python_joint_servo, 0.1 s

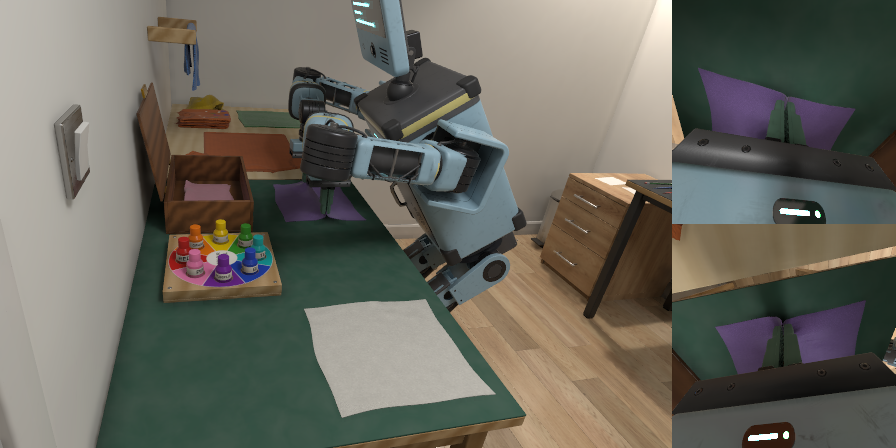R joints 133 47 -98 139 -87 84 -5, 348 -167 31, 0 1 -100, -99 -12 0, 3. L joints 135 23 -98 133 -85 80 24, 326 57 31, 0 0 -100, 99 10 0, 2. Torso joints 298. Base. Camera 565 1166 551, -22 -87 -44, -98 19 11
right.servo_j([2.321, 0.821, -1.708, 2.433, -1.518, 1.470, -0.086])
right.gripper.move(0.003)
left.servo_j([2.352, 0.401, -1.713, 2.315, -1.485, 1.402, 0.426])
left.gripper.move(0.002)
torso.move(0.298)
base.move(0.000, 0.000, 0.000)

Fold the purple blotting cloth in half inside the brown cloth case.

right.servo_j([2.367, 0.823, -1.667, 2.426, -1.438, 1.499, -0.097])
left.servo_j([2.393, 0.407, -1.668, 2.310, -1.412, 1.426, 0.412])
left.gripper.move(0.003)
torso.move(0.300)
